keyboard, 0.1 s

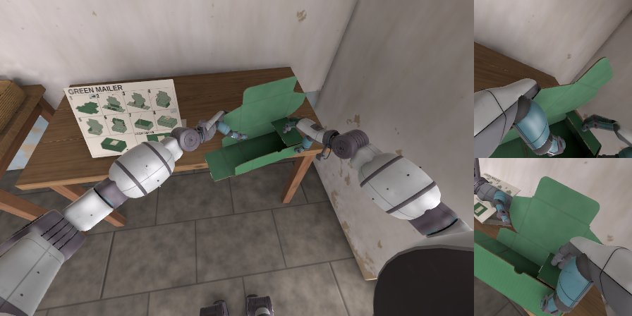R 239 659 557, -28 91 30, -41 -39 82, 78, tips 21 10 153, 30 107 155, 6 110 154. L 24 609 578, 91 40 2, 2 -1 -100, 70, tips 21 -13 153, 30 -104 155, 6 -103 154. Base. Camera 744, 0 82 57, 100 0 0

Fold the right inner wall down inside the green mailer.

R> d2 r4 k2 q2 z2 thumb -1 -4 0 index 0 3 0 middle 0 3 1 L> x1
